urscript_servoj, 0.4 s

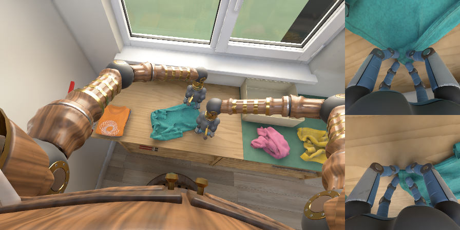R joints 41 70 -127 108 56 -64 45, 506 -129 859, 1 1 -100, 79 61 1, 31, tips 0 -26 179, 26 0 179, 0 25 178, -25 0 179. L joints 11 64 -103 68 69 -69 -2, 687 -46 864, 0 0 -100, -42 91 0, 31, tips 0 26 179, 25 0 179, 0 -25 179, -25 0 179. Torso joints 539. Base. Camera 102 8 1765, 46 7 -88, 15 -99 0
servoj([0.7072, 1.2259, -2.2142, 1.8898, 0.9728, -1.1203, 0.7780]) # right
rq_move(214) # right
set_thumb([0.000, -0.026, 0.179]) # right
set_index([0.026, 0.000, 0.179]) # right
set_middle([0.000, 0.025, 0.178]) # right
set_ring([-0.025, 0.000, 0.179]) # right
servoj([0.1953, 1.1135, -1.8011, 1.1831, 1.2049, -1.2026, -0.0313]) # left
rq_move(214) # left
set_thumb([0.000, 0.026, 0.179]) # left
set_index([0.025, 0.000, 0.179]) # left
set_middle([0.000, -0.025, 0.179]) # left
set_ring([-0.025, 0.000, 0.179]) # left
set_torso([0.539])
set_base([0.000, 0.000, 0.0000])

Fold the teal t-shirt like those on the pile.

servoj([0.7065, 1.2251, -2.2147, 1.8878, 0.9747, -1.1204, 0.7770]) # right
rq_move(217) # right
set_thumb([0.000, -0.023, 0.179]) # right
set_index([0.023, 0.000, 0.179]) # right
set_middle([0.000, 0.024, 0.179]) # right
set_ring([-0.022, 0.000, 0.179]) # right
servoj([0.1944, 1.1131, -1.7995, 1.1818, 1.2054, -1.2047, -0.0238]) # left
rq_move(219) # left
set_thumb([0.000, 0.023, 0.179]) # left
set_index([0.023, 0.000, 0.179]) # left
set_middle([0.000, -0.022, 0.179]) # left
set_ring([-0.022, 0.000, 0.179]) # left
set_base([0.000, 0.000, 0.0003])
